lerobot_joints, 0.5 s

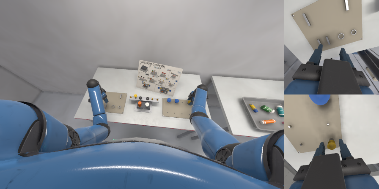R joints 23 31 50 0 -81 -113, 566 -418 47, 0 0 -100, 100 0 0, 48. L joints 24 10 99 0 -109 -54, 458 383 143, 0 0 -100, -50 -87 0, 59. Torso joints 834. Base. Head 6 59. Camera 98 7 894, 51 5 -86, 10 -99 0
{"right_j1.pos": 22.6, "right_j2.pos": 31.0, "right_j3.pos": 50.2, "right_j4.pos": 0.0, "right_j5.pos": -81.3, "right_j6.pos": -112.8, "right_grip.pos": 52, "left_j1.pos": 23.9, "left_j2.pos": 10.1, "left_j3.pos": 99.0, "left_j4.pos": -0.1, "left_j5.pos": -108.9, "left_j6.pos": -53.8, "left_grip.pos": 63, "t1.pos": 834.0, "forward.pos": 0.0, "left.pos": 0.0, "turn_left.pos": 0.0, "pan.pos": 5.9, "tilt.pos": 59.2}

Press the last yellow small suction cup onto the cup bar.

{"right_j1.pos": 22.6, "right_j2.pos": 31.8, "right_j3.pos": 46.4, "right_j4.pos": 0.0, "right_j5.pos": -78.3, "right_j6.pos": -112.8, "right_grip.pos": 51, "left_j1.pos": 23.9, "left_j2.pos": 10.1, "left_j3.pos": 98.9, "left_j4.pos": -0.1, "left_j5.pos": -108.9, "left_j6.pos": -53.8, "left_grip.pos": 63, "t1.pos": 834.0, "forward.pos": 0.0, "left.pos": 0.0, "turn_left.pos": 0.0, "pan.pos": 5.9, "tilt.pos": 59.2}
